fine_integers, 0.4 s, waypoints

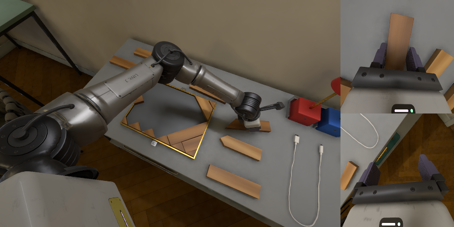R 415 -385 166, 48 -7 -88, -16 -99 0, 94. L 646 61 33, 41 -34 -85, -64 -77 0, 48. Base. Head 56 63. Camera 195 52 651, 25 37 -89, 83 -56 0
41518,-38473,16573,29981,-2480,7703,9400,64626,6051,3307,26873,-9645,7660,4813,0,0,0,9743,11061

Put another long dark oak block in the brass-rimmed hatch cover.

41518,-38472,16576,29981,-2481,7704,9400,62661,8689,8541,25856,-11387,7381,3982,10,5,1,9739,11061
